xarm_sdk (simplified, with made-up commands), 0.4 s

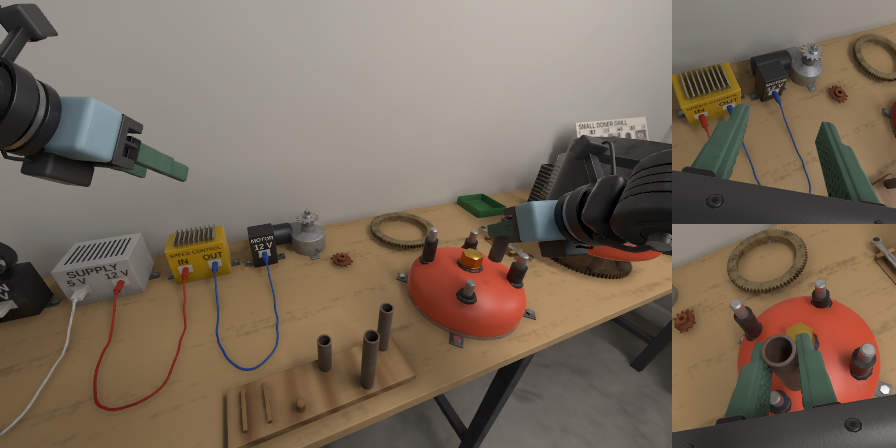R 616 -277 208, 79 10 -61, 12 -99 -1, 20. L 577 226 324, 76 -21 -61, -26 -97 1, 54. Base. Camera 245 -1 436, 86 -1 -50, -1 -100 0
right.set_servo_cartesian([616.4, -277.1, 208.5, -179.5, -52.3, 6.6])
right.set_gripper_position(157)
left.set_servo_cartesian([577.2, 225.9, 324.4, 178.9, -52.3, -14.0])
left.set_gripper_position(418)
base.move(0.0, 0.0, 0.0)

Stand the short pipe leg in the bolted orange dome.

right.set_servo_cartesian([646.0, -349.1, 209.2, -180.1, -52.2, 3.0])
right.set_gripper_position(1)
left.set_servo_cartesian([577.2, 225.9, 324.5, 179.0, -52.3, -14.0])
base.move(0.0, 0.2, 0.0)
